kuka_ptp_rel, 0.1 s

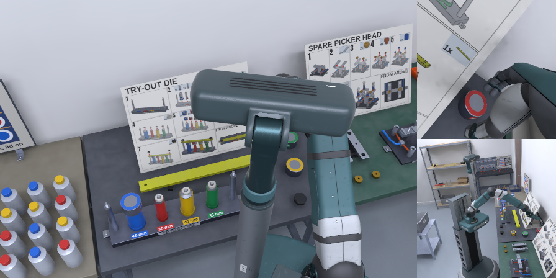R joints -34 43 84 17 0, 612 390 81, -1 -1 -100, 83 56 -1, 68, tips 15 5 125, 22 88 125, 4 88 126. Torso joints 625. Base. Camera -392 78 1166, 56 30 -77, 46 -89 -1

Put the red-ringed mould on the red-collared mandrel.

PTP_REL {A1 0.14, A2 1.85, A3 -2.23, A4 0.38, A5 -0.11}
GRIP(68.0)
